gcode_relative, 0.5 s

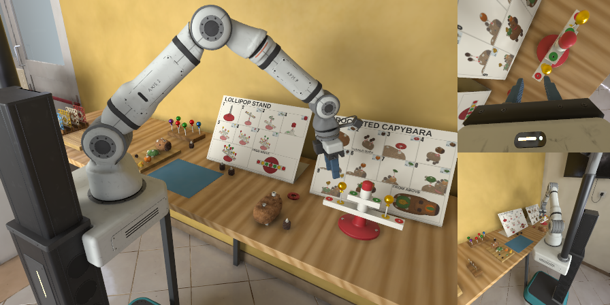R 443 -535 168, 16 -20 -97, -84 -55 -3, 43. Base. Camera -457 -675 631, 79 45 -43, 49 -87 -1

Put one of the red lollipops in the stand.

G91 G1 X36.0 Y108.9 Z7.2 A-1.3 B-0.3 C0.0 S42.5
